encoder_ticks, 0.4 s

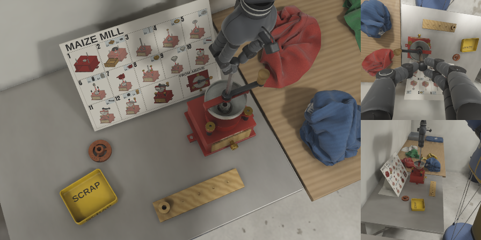R joints 133 51 -123 125 -72 22 75, 625 -287 387, 2 8 -100, 8 99 8, 11, tips 0 -16 176, 15 17 177, -15 18 177. Torso joints 768. Base. Camera 249 66 1213, 35 -19 -92, -50 -86 -1
3563,2632,645,3466,1224,2301,2898,11,0,-16,176,15,17,177,-15,18,177,768,0,0,2048

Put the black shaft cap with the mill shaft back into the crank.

3551,2634,644,3469,1229,2288,2899,0,0,2,168,15,5,172,-15,3,172,768,0,0,2048
